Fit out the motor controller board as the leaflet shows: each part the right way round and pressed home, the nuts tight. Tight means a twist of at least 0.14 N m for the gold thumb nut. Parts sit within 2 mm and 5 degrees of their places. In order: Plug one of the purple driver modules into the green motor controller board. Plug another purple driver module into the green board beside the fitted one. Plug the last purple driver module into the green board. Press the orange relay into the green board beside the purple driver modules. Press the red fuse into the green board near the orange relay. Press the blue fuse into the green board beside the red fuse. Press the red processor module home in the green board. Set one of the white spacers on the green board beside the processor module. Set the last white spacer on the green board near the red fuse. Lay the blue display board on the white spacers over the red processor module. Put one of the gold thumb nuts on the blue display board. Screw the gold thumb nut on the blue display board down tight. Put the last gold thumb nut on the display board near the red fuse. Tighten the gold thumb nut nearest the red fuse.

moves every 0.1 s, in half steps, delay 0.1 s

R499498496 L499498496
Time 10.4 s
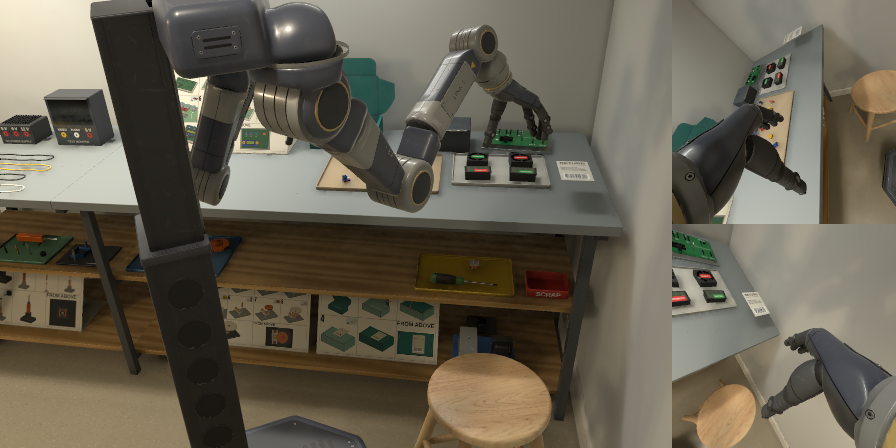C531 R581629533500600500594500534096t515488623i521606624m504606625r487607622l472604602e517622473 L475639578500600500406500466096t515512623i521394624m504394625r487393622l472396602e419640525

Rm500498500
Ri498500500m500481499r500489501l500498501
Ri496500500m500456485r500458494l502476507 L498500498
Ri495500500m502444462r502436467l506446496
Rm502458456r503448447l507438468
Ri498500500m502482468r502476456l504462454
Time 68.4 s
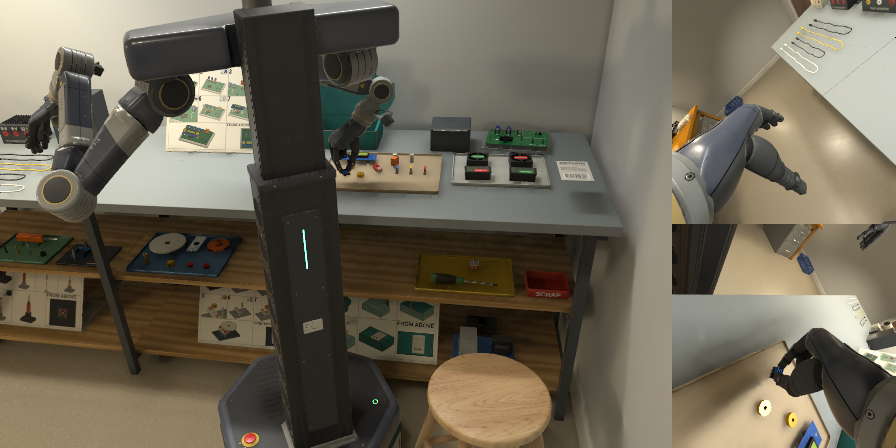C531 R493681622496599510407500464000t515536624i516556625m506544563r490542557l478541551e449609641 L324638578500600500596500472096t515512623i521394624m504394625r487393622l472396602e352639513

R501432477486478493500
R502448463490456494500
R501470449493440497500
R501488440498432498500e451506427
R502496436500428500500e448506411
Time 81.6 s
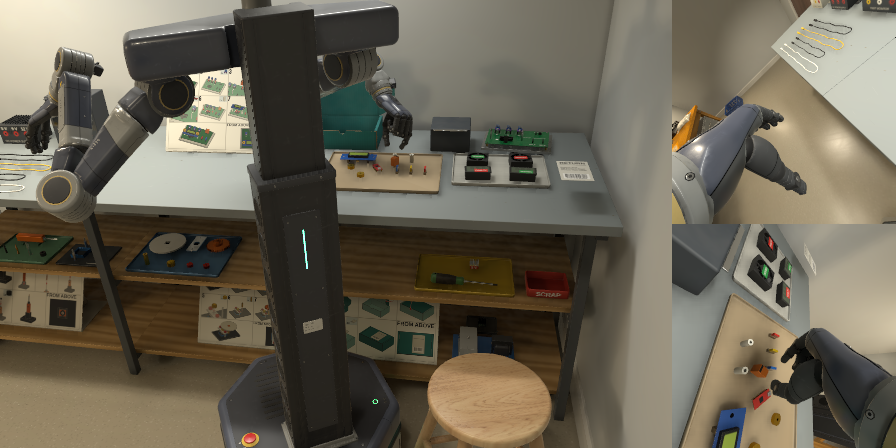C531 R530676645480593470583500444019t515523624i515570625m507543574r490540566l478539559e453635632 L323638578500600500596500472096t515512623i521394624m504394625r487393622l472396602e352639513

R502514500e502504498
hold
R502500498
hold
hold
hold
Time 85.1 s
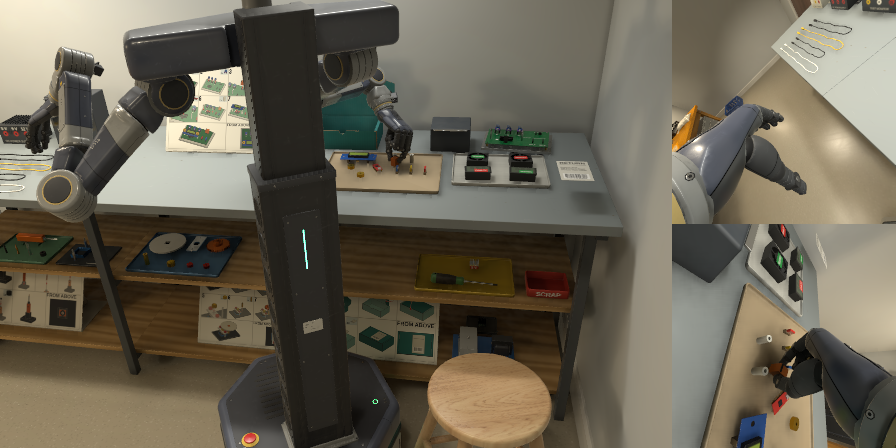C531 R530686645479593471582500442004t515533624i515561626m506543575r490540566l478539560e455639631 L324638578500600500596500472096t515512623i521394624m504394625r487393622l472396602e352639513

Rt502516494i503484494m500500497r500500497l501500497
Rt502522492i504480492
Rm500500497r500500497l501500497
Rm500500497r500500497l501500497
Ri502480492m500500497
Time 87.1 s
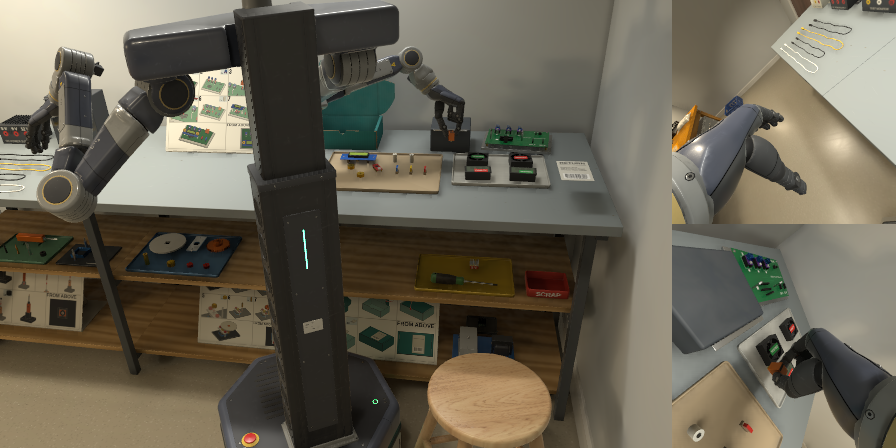C531 R574669647504593463599501513003t518535624i516560625m507545563r490543556l478541551e470637644 L324638578500600500596500472096t515512623i521394624m504394625r487393622l472396602e352639513

R609502530502448498500
R608502536502450498500t500519493i504480492
R605500543502450500500e599484524
R603500549504452499500e602478519
R602500556504454499500e604480508
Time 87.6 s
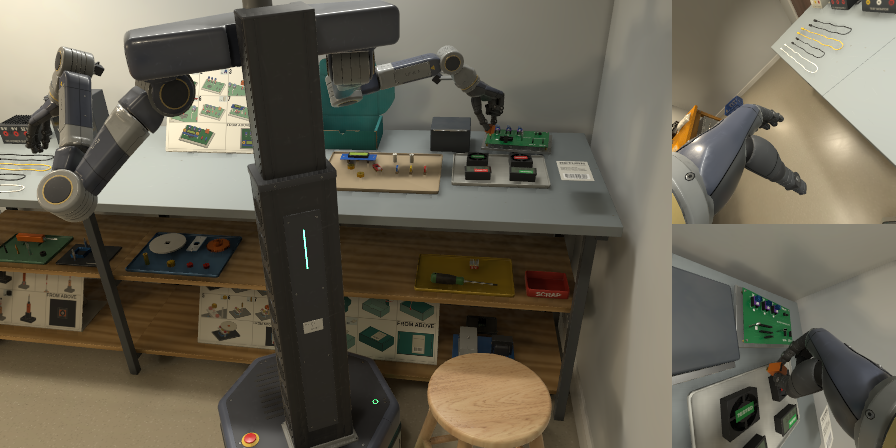C531 R603669657519593469582502557002t515535623i520560625m507545563r490543556l478541551e496634653 L324638578500600500596500472096t515512623i521394624m504394625r487393622l472396602e352639513

R603500558502454500500e610476499
R600502556502452500500t505519493e614470490
R595504553504448499500e614470477
R586506549504448499500e613470465
R575510543504458499500e602470460
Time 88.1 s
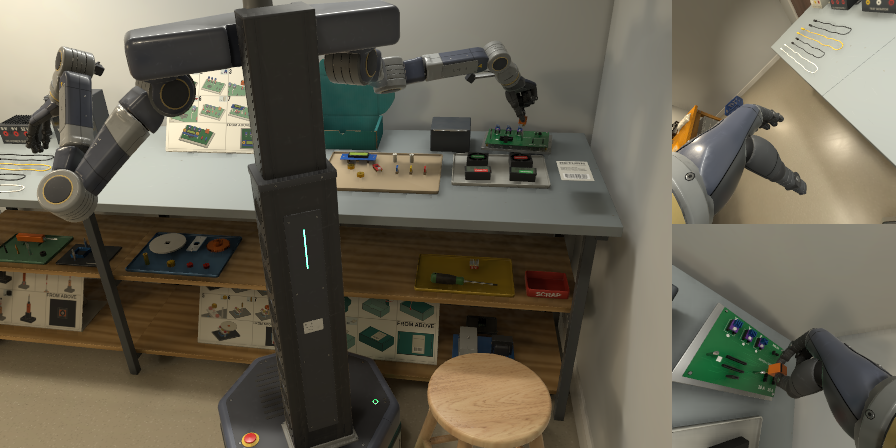C531 R631670672531593481549502587002t514535623i520559625m507545563r490543556l478541551e526627651 L324638579500600500596500472096t515512623i521394624m504394625r487393622l472396602e352639513

R563516535504472499500t506519493i499479491
R547524529504486499500
R529530520
R510528510502498500500i504481492
R501520504
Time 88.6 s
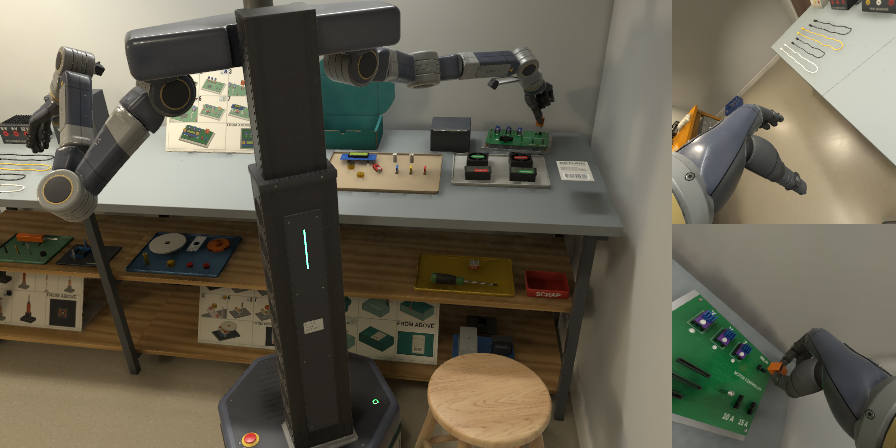C531 R645676680534593487533501594003t518535624i516559625m507545563r490543556l478541551e548621640 L324638578500600500596500472096t515512623i521394624m504394625r487393622l472396602e352639514

hold
hold
hold
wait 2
R498498498
R495498497
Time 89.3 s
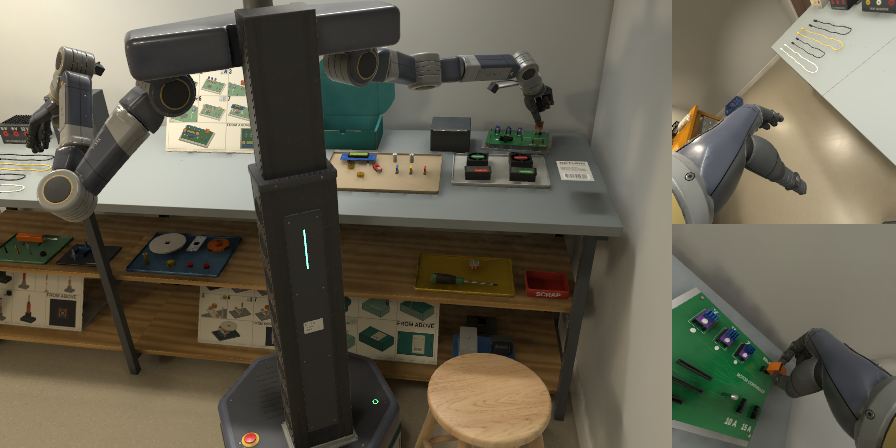C531 R645678680534593488532501595003t518535624i519559625m507545563r490543556l478541551e549622639 L324638579500600500596501472096t515512623i521394624m504394625r487393622l472396602e352639514

hold
hold
hold
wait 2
Rt501520492i501480491
hold
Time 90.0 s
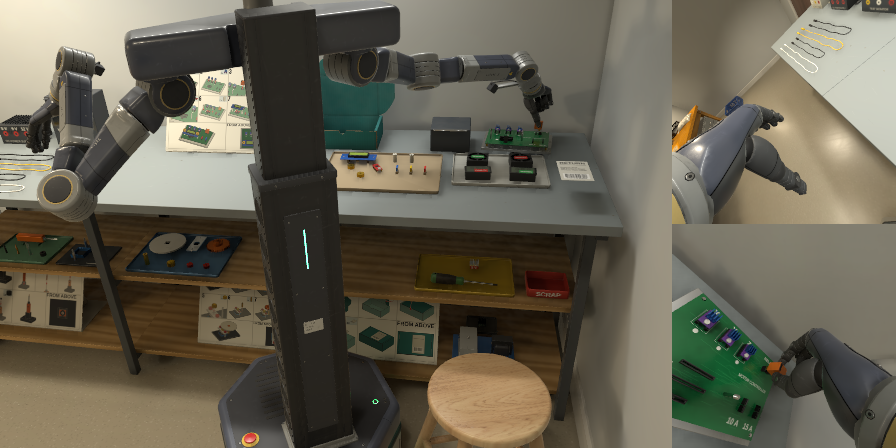C531 R644678680534593488532501595003t518535624i518559625m507545563r490543556l478541551e548622639 L324638579500600500596501472096t515512623i521394624m504394625r487393622l472396602e352639514

hold
hold
R500498498501498494500
R499498496499496488500
R497500497499494486500
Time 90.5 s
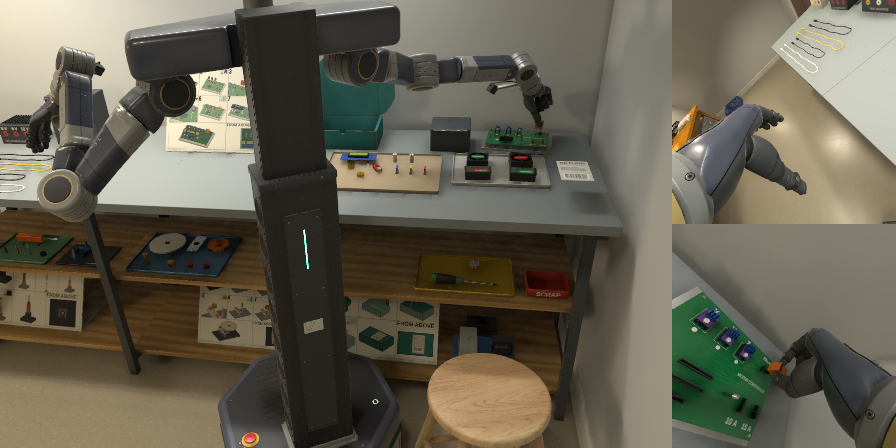C531 R645678680537592488531499595003t518535624i517559625m507545563r490543556l478541551e548623640 L324638578500600500596501472096t515512623i521394624m504394625r487393622l472396602e352639514

R499500496499496488500
hold
hold
hold
Rt500520493
hold
